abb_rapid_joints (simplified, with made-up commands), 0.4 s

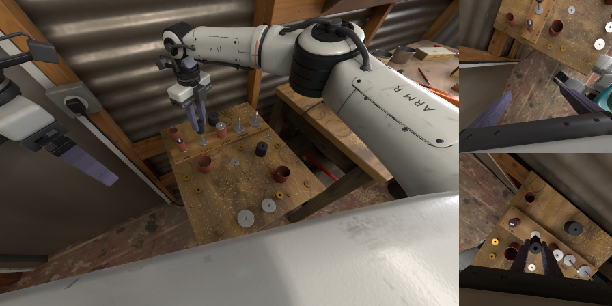R joints 95 -3 -102 48 -78 84 7, 563 9 877, -1 0 -100, 69 -73 0, 29. L joints 99 60 -80 121 -76 104 -157, 370 250 989, 0 0 -100, -64 -77 0, 128. Torso joints 317. Base. Head -12 55. Camera 141 -15 1276, 56 -12 -82, -21 -98 0
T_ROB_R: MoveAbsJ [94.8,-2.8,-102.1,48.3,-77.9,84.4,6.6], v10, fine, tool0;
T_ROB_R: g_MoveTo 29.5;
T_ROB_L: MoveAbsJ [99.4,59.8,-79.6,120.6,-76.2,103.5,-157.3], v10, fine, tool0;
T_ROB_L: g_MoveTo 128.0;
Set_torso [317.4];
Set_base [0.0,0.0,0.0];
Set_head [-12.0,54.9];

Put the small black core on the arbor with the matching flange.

T_ROB_R: MoveAbsJ [94.1,-2.2,-101.7,49.2,-78.8,83.7,-4.5], v20, fine, tool0;
T_ROB_R: g_MoveTo 19.7;
Set_head [-12.1,54.9];
